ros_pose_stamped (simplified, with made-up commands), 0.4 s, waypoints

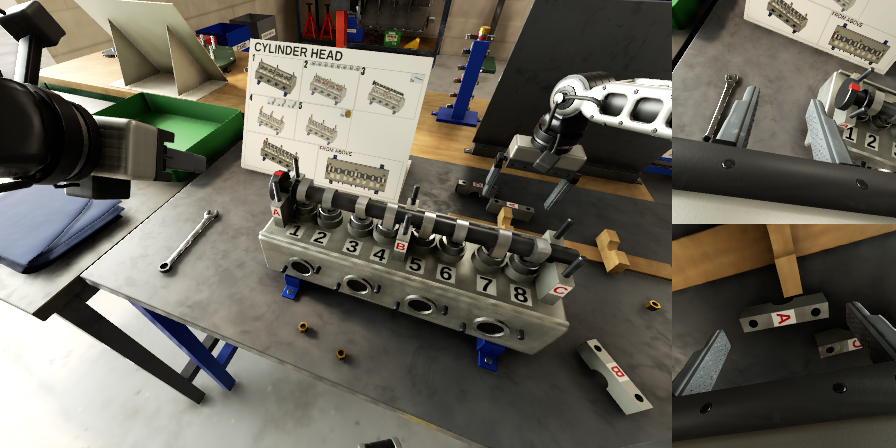R 502 -463 51, 2 0 -100, 51 86 0, 110. L 442 135 239, 72 -26 -64, -34 -94 0, 45. Base. Head -9 46. Camera 119 -13 433, 68 -11 -72, -16 -99 0
right_pose: {position: {x: 0.5016, y: -0.4628, z: 0.0515}, orientation: {x: 0.265, y: 0.964, z: 0.000, w: 0.008}}
right_gripper: {position: 0.1100}
left_pose: {position: {x: 0.4417, y: 0.1354, z: 0.2393}, orientation: {x: 0.892, y: -0.159, z: 0.417, w: 0.073}}
left_gripper: {position: 0.0454}
base: {forward: 0.0000, left: 0.0000, turn_left: 0.000}
head: {pan: -0.161, tilt: 0.804}

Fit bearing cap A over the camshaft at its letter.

right_pose: {position: {x: 0.5007, y: -0.4615, z: 0.0265}, orientation: {x: 0.280, y: 0.960, z: -0.001, w: -0.001}}
left_pose: {position: {x: 0.4417, y: 0.1355, z: 0.2391}, orientation: {x: 0.892, y: -0.159, z: 0.417, w: 0.073}}
base: {forward: -0.0002, left: 0.0000, turn_left: 0.000}
